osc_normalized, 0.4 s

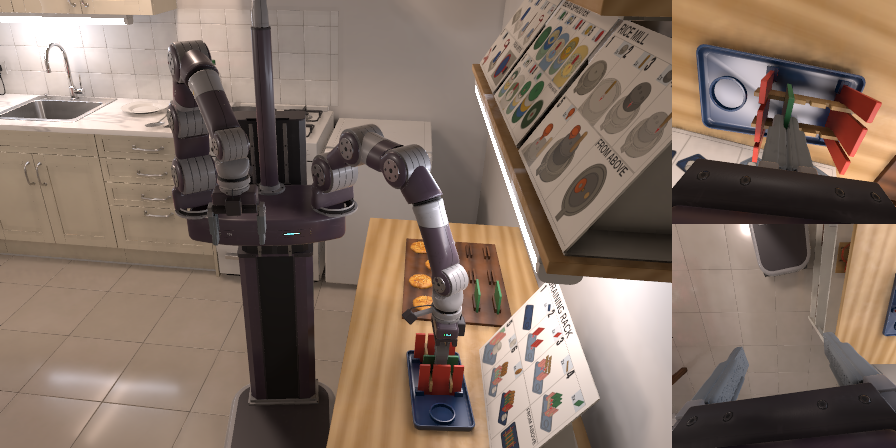R 348 -38 389, 0 0 -100, 0 100 0, 94. L 435 434 97, 1 0 -100, -100 8 -1, 5. Base. Camera 1459 144 998, -89 3 -46, 4 100 0

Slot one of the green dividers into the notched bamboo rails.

[0.000, 0.000, 0.000, 0.000, 0.000, 0.000, -1.00, -0.001, -0.002, -0.031, 0.000, 0.000, 0.000, 1.00, 0.000, 0.000, 0.000]
